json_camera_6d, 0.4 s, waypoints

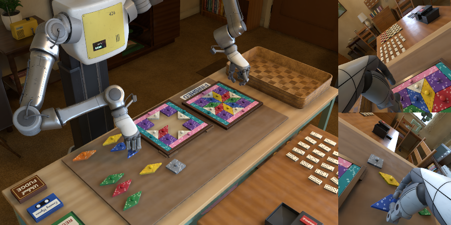R -145 145 1529, 1 81 59, 53 50 -69, 2, tips 18 38 122, 19 63 123, 7 48 75, -11 44 66. L 318 -138 1765, 0 80 60, -76 -39 52, 11, tips 17 -32 122, 18 -70 124, 7 -47 80, -11 -44 71. Base. Camera 1092, 0 -80 -60
{"right": {"position": [-0.145, 0.145, 1.529], "rotation": [0.848, -0.317, 0.424, 0.529, 0.498, -0.687], "gripper": 0.002, "thumb": [0.018, 0.038, 0.122], "index": [0.019, 0.063, 0.123], "middle": [0.007, 0.048, 0.075], "ring": [-0.011, 0.044, 0.066]}, "left": {"position": [0.318, -0.138, 1.765], "rotation": [-0.651, 0.454, -0.609, -0.759, -0.388, 0.522], "gripper": 0.011, "thumb": [0.017, -0.032, 0.122], "index": [0.018, -0.070, 0.124], "middle": [0.007, -0.047, 0.080], "ring": [-0.011, -0.044, 0.071]}, "base": [0.000, 0.000, 0.000]}

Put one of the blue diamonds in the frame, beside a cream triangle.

{"right": {"position": [-0.126, 0.111, 1.560], "rotation": [0.648, -0.459, 0.608, 0.761, 0.376, -0.528], "gripper": 0.000, "thumb": [0.017, 0.041, 0.121], "index": [0.019, 0.062, 0.123], "middle": [0.007, 0.048, 0.074], "ring": [-0.011, 0.044, 0.067]}, "left": {"position": [0.319, -0.138, 1.765], "rotation": [-0.650, 0.454, -0.609, -0.760, -0.388, 0.522], "gripper": 0.011, "thumb": [0.017, -0.032, 0.122], "index": [0.018, -0.070, 0.124], "middle": [0.007, -0.047, 0.080], "ring": [-0.011, -0.044, 0.070]}, "base": [0.000, 0.000, 0.000]}
